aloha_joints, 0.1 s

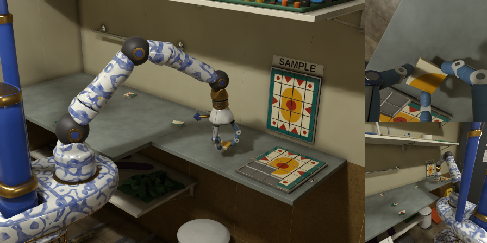R joints 21 36 -4 84 1 54 -37, 564 -230 57, 8 -8 -99, 97 22 6, 50, tips 0 -30 146, 31 17 146, -31 17 146. Torso joints 513. Base. Camera -658 -1318 838, 63 67 -39, 73 -68 1
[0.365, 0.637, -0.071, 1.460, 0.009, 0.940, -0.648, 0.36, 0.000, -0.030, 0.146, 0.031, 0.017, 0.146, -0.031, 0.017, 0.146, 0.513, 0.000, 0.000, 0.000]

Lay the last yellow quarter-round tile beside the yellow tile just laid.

[0.450, 0.744, -0.089, 1.271, 0.033, 0.995, -0.672, 0.25, 0.000, -0.026, 0.144, 0.020, 0.013, 0.143, -0.020, 0.013, 0.143, 0.513, 0.000, 0.000, 0.000]
